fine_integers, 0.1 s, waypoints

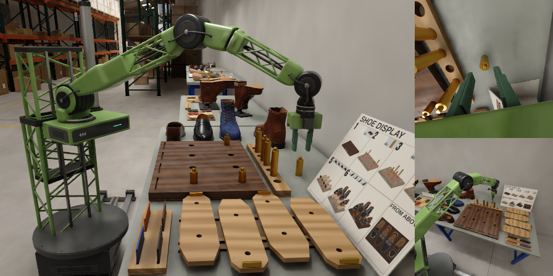R 1097 193 100, -1 0 -100, 80 60 -1, 40. Base. Camera 1383 -893 467, -51 81 -29, 84 54 1
109688,19284,9982,-14001,-28064,82,3978,0,0,0

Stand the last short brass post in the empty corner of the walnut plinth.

109718,19320,9188,-14045,-28130,3,3978,-47,17,5
